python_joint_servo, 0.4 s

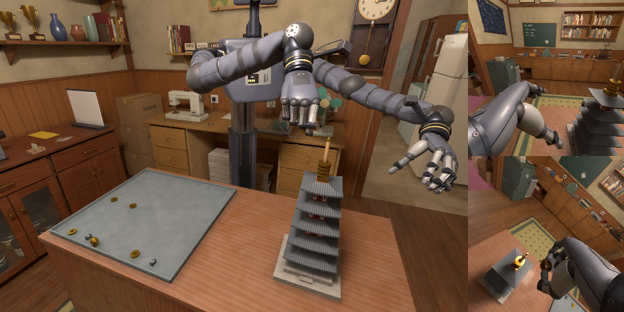R joints 83 14 -62 66 39 -92 65, 714 -104 400, 2 6 -100, 92 -40 -1, 11, tips 17 28 107, 18 64 108, 6 45 62, -10 42 56, -22 42 51. L joints 71 12 -30 17 97 -55 -34, 787 145 293, 3 -70 -71, -93 24 -28, 96, tips 15 12 123, 21 -106 124, 4 -106 125, -13 -107 122, -28 -104 102. Torso joints 805. Base. Camera 1151 -387 580, -88 23 -42, 26 97 -1
right.servo_j([1.443, 0.250, -1.087, 1.151, 0.684, -1.609, 1.129])
right.gripper.move(0.011)
right.move_thumb(0.017, 0.028, 0.107)
right.move_index(0.018, 0.064, 0.108)
right.move_middle(0.006, 0.045, 0.062)
right.move_ring(-0.010, 0.042, 0.056)
right.move_little(-0.022, 0.042, 0.051)
left.servo_j([1.236, 0.218, -0.530, 0.297, 1.690, -0.963, -0.588])
left.gripper.move(0.096)
left.move_thumb(0.015, 0.012, 0.123)
left.move_index(0.021, -0.106, 0.124)
left.move_middle(0.004, -0.106, 0.125)
left.move_ring(-0.013, -0.107, 0.122)
left.move_little(-0.028, -0.104, 0.102)
torso.move(0.805)
base.move(0.000, 0.000, 0.000)

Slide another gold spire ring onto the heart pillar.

right.servo_j([1.496, 0.105, -1.127, 0.917, 0.684, -1.510, 1.092])
right.gripper.move(0.000)
right.move_thumb(0.017, 0.031, 0.106)
right.move_index(0.019, 0.059, 0.106)
right.move_ring(-0.010, 0.043, 0.056)
right.move_little(-0.021, 0.042, 0.051)
left.servo_j([1.234, 0.216, -0.531, 0.298, 1.690, -0.962, -0.588])
torso.move(0.806)
